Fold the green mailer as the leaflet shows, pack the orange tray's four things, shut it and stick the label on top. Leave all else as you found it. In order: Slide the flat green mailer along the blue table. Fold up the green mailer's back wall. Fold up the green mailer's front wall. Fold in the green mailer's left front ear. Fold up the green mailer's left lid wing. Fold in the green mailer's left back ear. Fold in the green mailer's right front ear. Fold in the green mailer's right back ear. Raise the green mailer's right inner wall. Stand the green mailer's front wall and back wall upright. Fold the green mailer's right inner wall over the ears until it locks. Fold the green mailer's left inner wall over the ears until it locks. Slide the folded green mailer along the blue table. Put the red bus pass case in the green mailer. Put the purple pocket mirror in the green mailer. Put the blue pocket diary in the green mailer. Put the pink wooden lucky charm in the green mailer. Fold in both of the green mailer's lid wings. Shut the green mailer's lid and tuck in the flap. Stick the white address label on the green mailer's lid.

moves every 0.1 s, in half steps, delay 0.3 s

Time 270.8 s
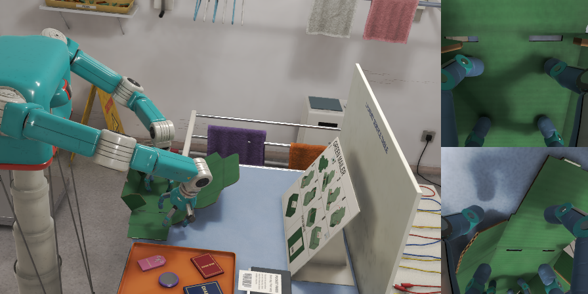C529 R485756608467591524417460539078t500454623i545500623m500546623r455500623e449673560 L470762658499600499572501569078t500546623i546500623m500454623r455500623e433704720

R486480524500498500500 Lr490500501
R470472523498490499500
R459468528495480497500t500501500
R455476540491470495500 Lm500499501
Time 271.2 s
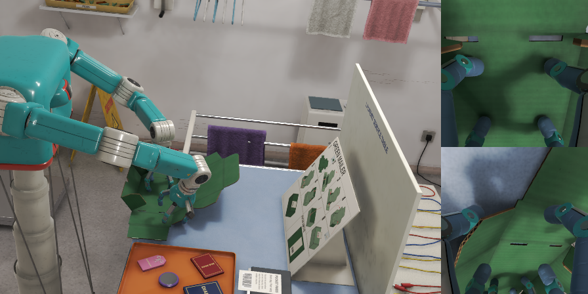C529 R483754613467591524417460538079t500453623i545500623m500546623r455500623e450671563 L470762658499600498572502569078t500546623i546500623m500454623r455500623e433704720

R460490552492462494500t500502500e510476546
R473510558493458492500t500503500 Lr490500501
R488526554493460492500 Li491500501
R501532543494470495500
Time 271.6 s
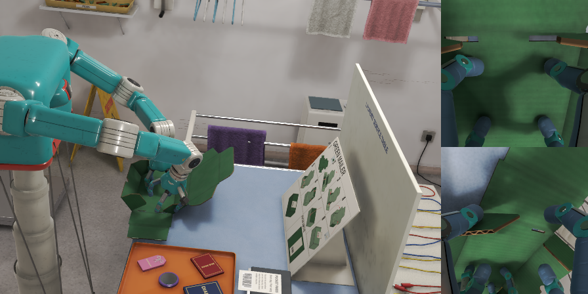C529 R474750621467594512409465522080t500453623i545500623m500546623r455500623e451664567 L470762658499600499572502569078t500546623i546500623m500454623r454500623e433704720

R508530529497482496500
R510518512499492497500t500500501
R507508504t500499501
hold
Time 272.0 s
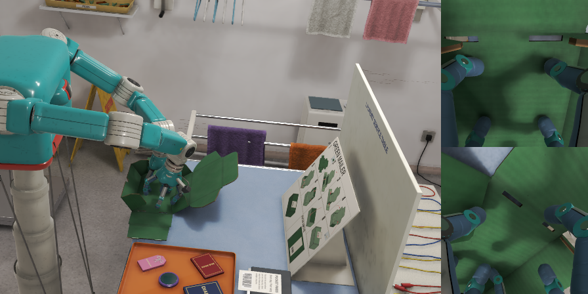C529 R473756630470595501405470503076t500456623i545500623m500546623r455500623e452668579 L470762658499600499572502569078t500546623i546500623m500454623r454500623e433704720

R503500499t500498500
R502496496t500497500
R500490491 Li490500501
R498476477
